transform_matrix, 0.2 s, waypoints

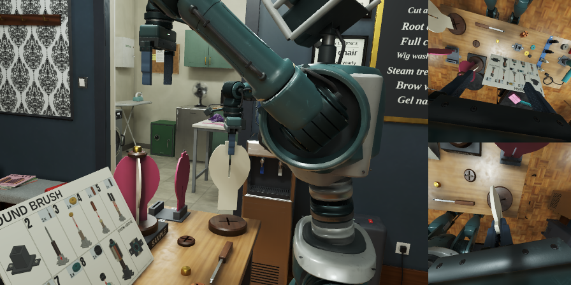R 300 -323 1086, -1 0 -100, 33 -94 0, 6. L 415 40 1320, 0 0 -100, 0 100 0, 110. Base. Camera 59 831 1333, 25 -95 -18, -96 -26 5
right matrix: 0.943 0.334 -0.013 0.300 0.334 -0.943 -0.005 -0.323 -0.014 0.000 -1.000 1.086; gripper: 0.006
left matrix: -1.000 -0.002 0.000 0.415 -0.002 1.000 -0.001 0.040 0.000 -0.001 -1.000 1.320; gripper: 0.110
base: 0.000 0.000 0.000

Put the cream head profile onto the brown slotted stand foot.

right matrix: 0.953 0.302 -0.012 0.295 0.302 -0.953 -0.004 -0.324 -0.013 0.000 -1.000 1.056; gripper: 0.000
left matrix: -1.000 -0.002 0.000 0.415 -0.002 1.000 -0.001 0.040 0.000 -0.001 -1.000 1.319
